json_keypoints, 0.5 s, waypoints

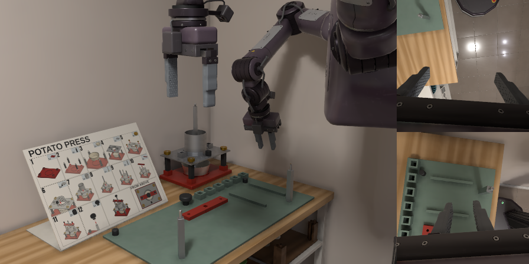R 312 -344 210, -15 -37 -92, -97 24 6, 34. L 377 278 483, 0 0 -100, -78 62 0, 110. Base. Camera 144 993 615, 28 -92 -26, -96 -29 -1
{"right": {"points": [329.7, -299.8, 319.7, 337.8, -350.4, 207.9, 286.0, -337.3, 211.1]}, "left": {"points": [376.7, 278.4, 602.5, 325.9, 318.8, 482.5, 427.7, 237.9, 482.6]}, "base": [0.0, 0.0, 0.000]}

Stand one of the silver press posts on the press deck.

{"right": {"points": [276.4, -282.5, 279.6, 272.2, -344.4, 173.4, 225.7, -317.8, 173.2]}, "left": {"points": [377.1, 278.9, 602.3, 326.3, 319.2, 482.3, 428.0, 238.2, 482.4]}, "base": [0.0, 0.2, 0.000]}
